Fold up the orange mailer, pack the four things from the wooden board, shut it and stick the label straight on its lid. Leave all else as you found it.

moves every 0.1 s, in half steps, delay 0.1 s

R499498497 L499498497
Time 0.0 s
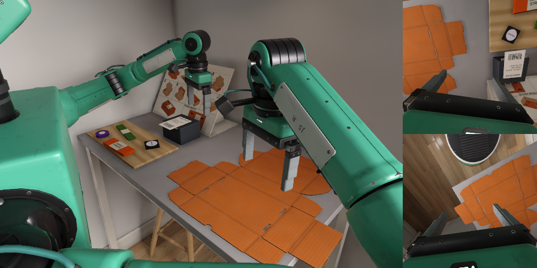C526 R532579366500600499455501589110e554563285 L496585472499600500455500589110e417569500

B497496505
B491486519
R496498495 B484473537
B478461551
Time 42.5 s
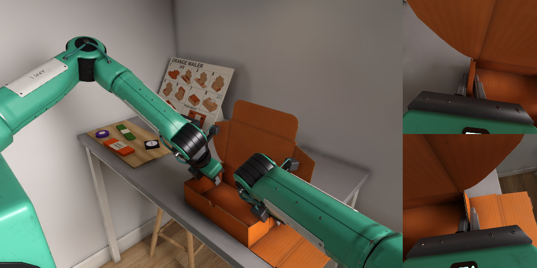C526 R547629385535588533569500427012e567572284 L509628427532586540568509427014e421535445

R507490505504502499509
R495480512509502498500
R480472523514500498508
R469472532518500500500
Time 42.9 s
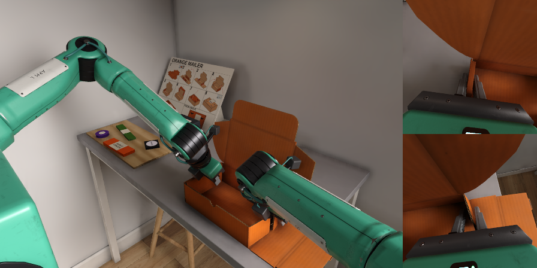C526 R548627386535587534568501427022e567571284 L509628427531586540567510427014e421535445

R469478537518500503503e495500522
R471486543517500504500
R475490545514500504500
R481494543511500504500
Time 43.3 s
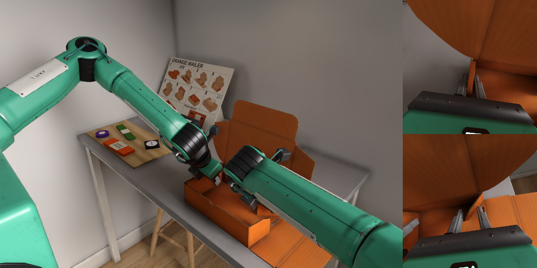C526 R541622394534582545568512427035e566572288 L509628427531586540567510427014e421535445

R489494533507500505496
R491478508501498507500
R493458480498498510492
R499444453497498515500
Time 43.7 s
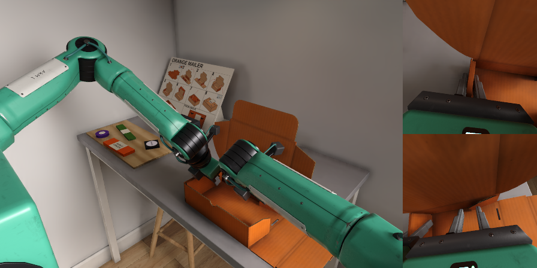C526 R538620400531582549567518428030e565572292 L509628427531586540567510427014e421535445

R512442437499496520493e514468427
R532460427500496521500
R550480420503496521494
R559492418504494520500
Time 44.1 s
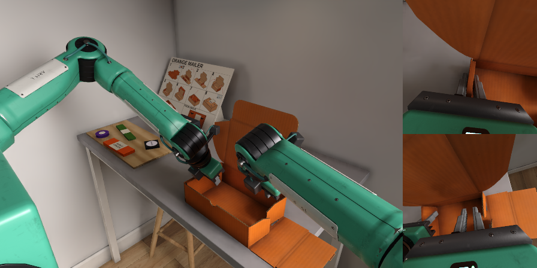C526 R540608387519585549566526429015e568567276 L509628427531586540567510427014e421535445

R560494419504494520493
R558494421504496523500e486496385
R558498421507496523500
R559516428509494526500
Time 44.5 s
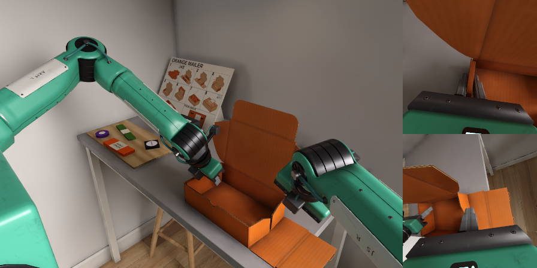C526 R551607372505585552564537433000e567568250 L509628427531586540567510427014e421535445

R559536434512492529500
R557548440515492532500
R552556447516492531500
R546566458515492527500
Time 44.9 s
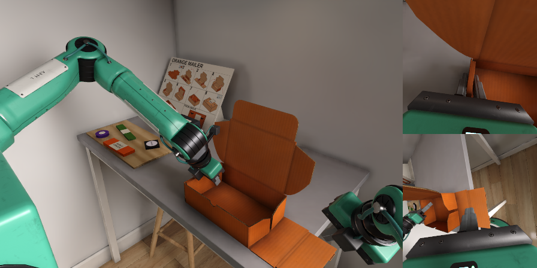C526 R565613354482578560556558441000e561571230 L509628427531586540567510427014e421535445

R534572468510494521500
R517576483505498512500
R498574501
R475552527
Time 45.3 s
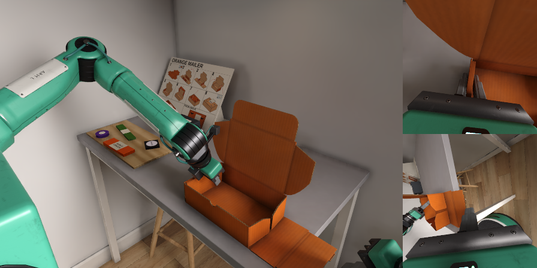C526 R573628347468569565548571448000e558577226 L509628427531586540567510427014e421535445

R458522547e512508532
R457482548
R463454540
R458448544502500499500
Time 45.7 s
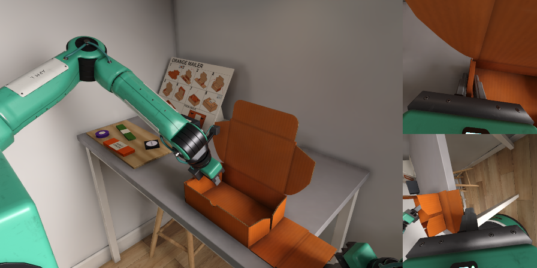C526 R566633354468569565548571448000e560579231 L509628427531586540567510427014e421535445

R455458552503502497500
R456458553502504496500
R458458555501506492500
R464456550498508486500
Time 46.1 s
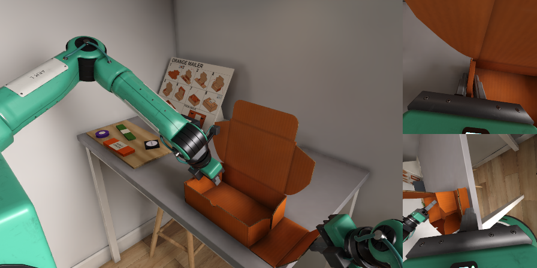C526 R559623362471569566549570448000e562577235 L509628427531586540567510427014e421535445

R473450539494508481500
R479450534492508478500
R482454531490508477500
R482460531490508477500
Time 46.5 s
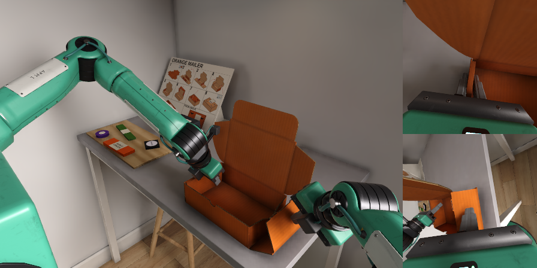C526 R552613371484575564554561442000e565572244 L509628427531586540567510427014e421535445

R482464531490506477510e513466552
R484468530490506477507e510468560
R484474530490506477533e508472562
R481494533492506478500e505484564
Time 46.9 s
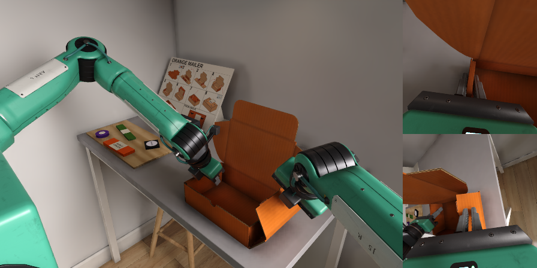C526 R549605377501581559561546436004e567566255 L509628427531586540567510427014e421535445

R482516534493506480540
R486536530494504484525
R491550523495502488500
R497556515492500488500
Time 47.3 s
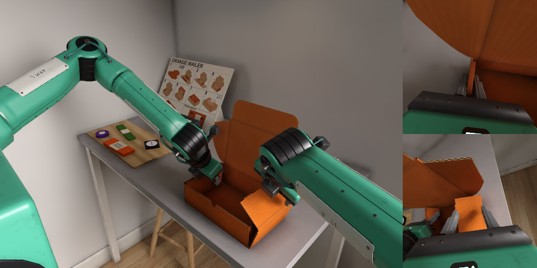C526 R545606384515582555564534431056e568565268 L509628427531586540567510427014e421535445

R503556510490500488496
R505560512488500489500e497512537
R506566513488500492494e497510534
R506568516489498494500e496516532
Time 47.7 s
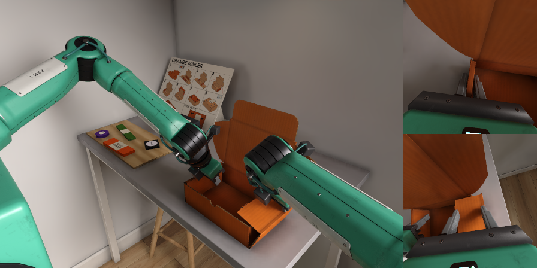C526 R545612385526583548567521428052e568565275 L509628427531586540567510427014e422536445

R509572516489500494494e496526530
R505506506498500501500 L505506506498500501500
R507506508501500504510
R504508507503500503506
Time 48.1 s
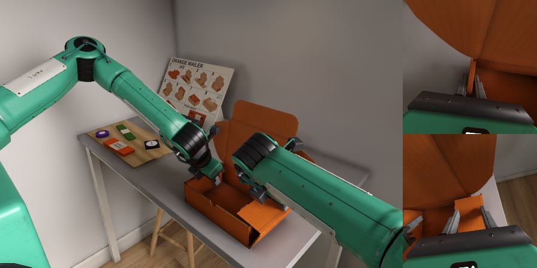C526 R545612385533584544567512427046e568563278 L509628427530587538567509427014e421535445

hold
hold
R496506498500498503510
R498496494501498504500e502494487
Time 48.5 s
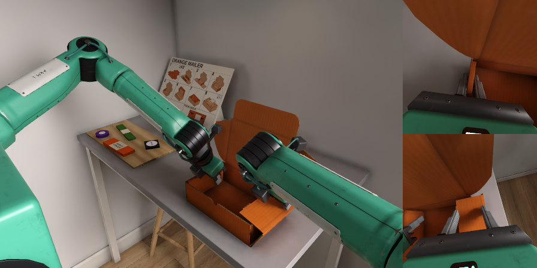C526 R546612386532584544567513427054e568564278 L510628428530588538568509427014e421535445

R501488489505500509511e503492473
R505484488509500513500
R506490489512498516505
R508496491512498516500 L499506498
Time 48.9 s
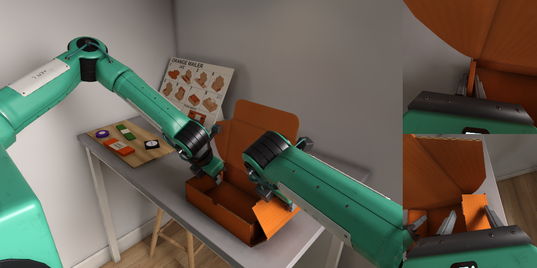C526 R547611385528584547567518428069e568563273 L510628428530588538568509427014e421535445

R509498492512498516500
R506512495512498514500
R500528500510500512493
R486524515505500506500
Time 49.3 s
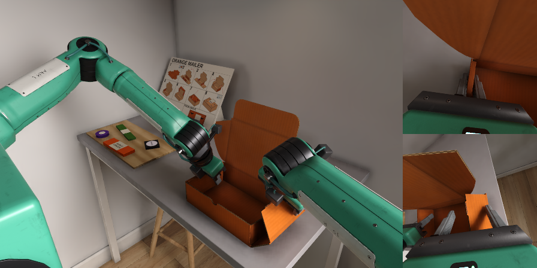C526 R549611383517582555565533431074e568566265 L510628428530588538568509427014e421535445

R475514529499500498491
R472516532493498495500
R478530530490498495493
R487542522489498494500
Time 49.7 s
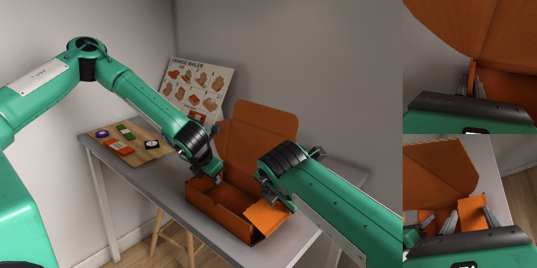C526 R546612386518582554564532430061e568567269 L509628428530588538568509427014e421535445

R493552517489498494494
R497556515490498495500
R499562517493498495493e496514530
R503566516492498494500e497518527
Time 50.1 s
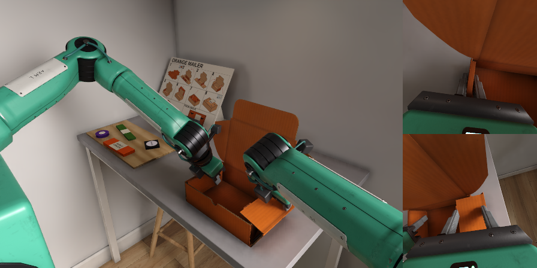C526 R546613386527584546567518428054e568565277 L509628428530587538568509427014e421536445

R506570516489498494490e496520530
R504504505500500500500 L504504505500500500500
R504504505502500506500
R505506506503500503509 L501504504
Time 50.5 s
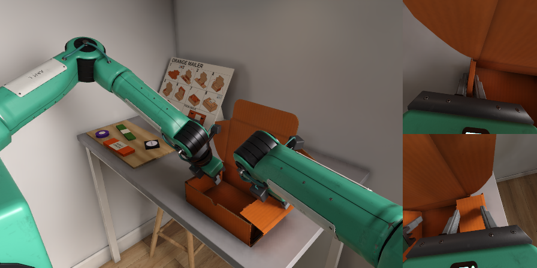C526 R545612387533584543567511427045e568563280 L509628428529588537568508427014e421536445

R496506498
hold
hold
R496486493501498502515
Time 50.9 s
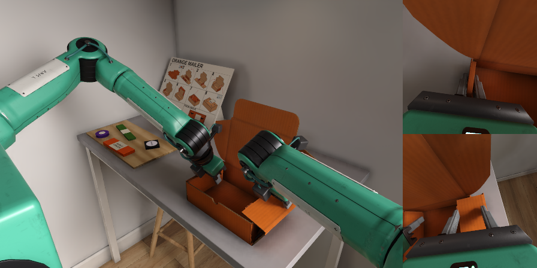C526 R547612387532584544567513427053e568563279 L510628429529588537568508427014e420535445

R500470487502498506525
R507468486509500511500
R513482484514498517509
R517490483517498520500
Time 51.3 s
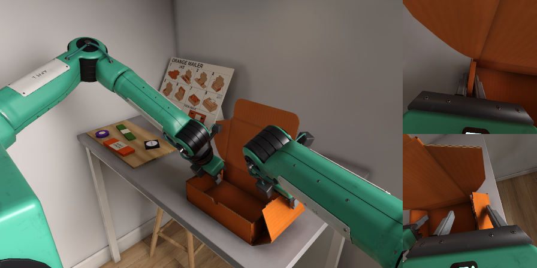C526 R547608385528584547567519428078e568562274 L510628429529588537568508427013e420535445

R520490483518498518509
R518490484518498518500
R518492484517498520506e496510443
R517494486514498517500
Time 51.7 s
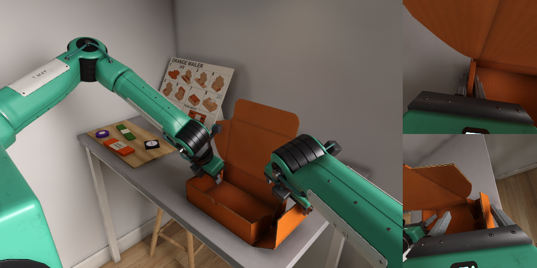C526 R551606382515580558564537433096e568566260 L510628429529588537568508427013e420535445

R511496488512498514500
R505496493508498509500
hold
hold
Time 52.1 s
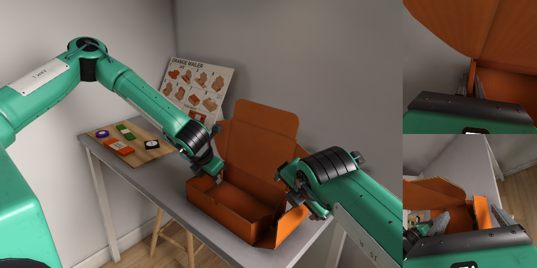C526 R554605379506575566560550437102e567567252 L510628429529588537568508427013e420535446

hold
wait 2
R496500498
hold
R496498498
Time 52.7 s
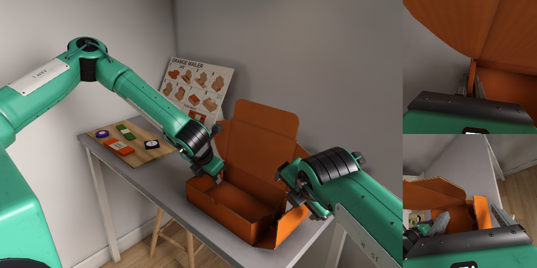C526 R554605379505575566560550438102e567567252 L510628429529588537568508427013e420535445

R497498500
hold
R497500500500500500503
R497510500501498507500
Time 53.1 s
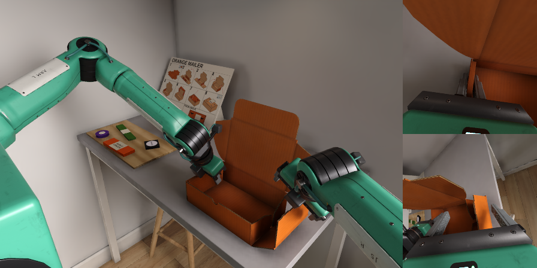C526 R554605379505575566560550438102e567567252 L510628429529588537568508427013e420535445

R496520498502494514500
R495524497503492519500
R492526494503492519503
R489522496503492519500
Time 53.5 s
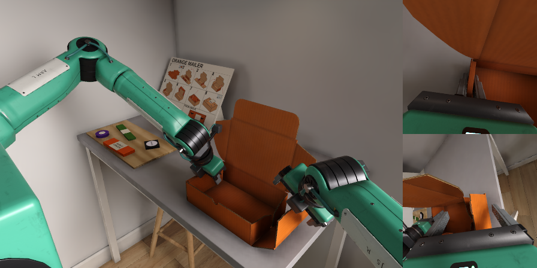C526 R553609379496575567557556440105e566570250 L510628429529588537568508427013e420535445

R486518502504492520500
R482512507506492519500
R481506511507494518500
R476490521512498514500
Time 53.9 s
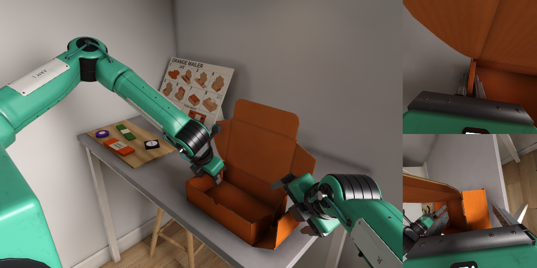C526 R551614379481571568552566446108e566574249 L510628429529588537568508427013e420535445

R474478528513502510500
R475472532515506505500e503498516
R478476530515510503500e502500514
R481482527516512500500e500506513
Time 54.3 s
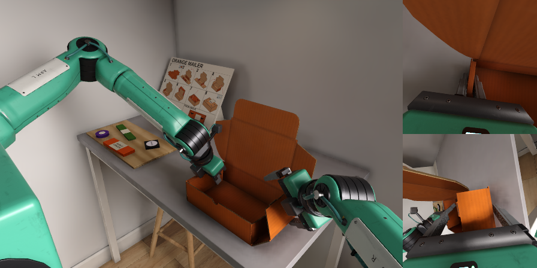C526 R546610385477563575546575452108e566575251 L510628429529588537568508427013e420535446

R483490523513510500484e502504511
R490500513506506498500e502502509
R500506503500504494475
R503510495498502494500
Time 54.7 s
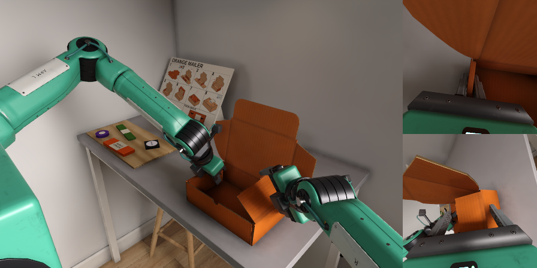C526 R543608389483557581543578454092e566575253 L510628429529588537568508427013e421535445

R503512495498502494486
R505512496498502494500
R502510496499502496500
R500506497
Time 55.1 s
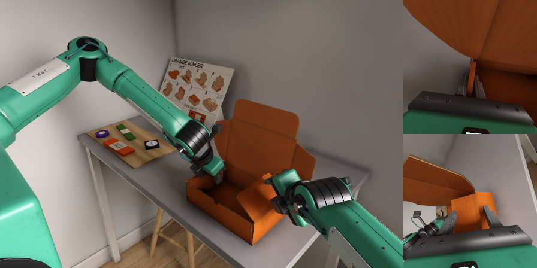C526 R545611388487559580546575452064e566576253 L510628429529588537568508427013e421535445

hold
hold
hold
R498502501493502492497
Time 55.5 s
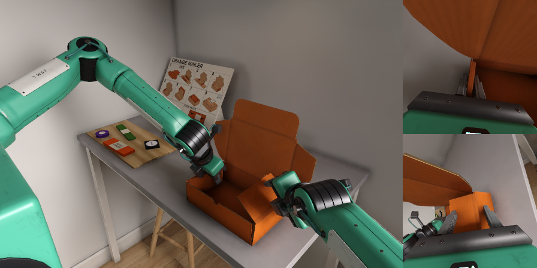C526 R545612388488559580546574452064e566576252 L510628429529588537568508427013e421535445

R498506504488502486495
R497506505486502483500
R498506504486502483496
R498508504486500483500
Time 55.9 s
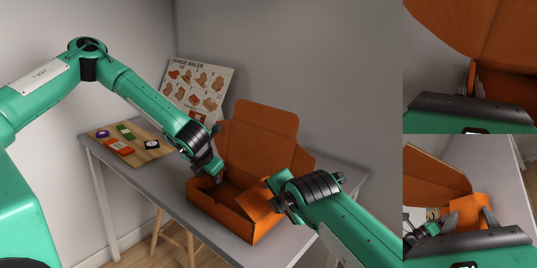C526 R545613388495566575553565445056e567575256 L510628429529588537568508427013e421535445

R498508504486500483500
R498510504486502483500
R498510504483502483497
R500510503483500483500
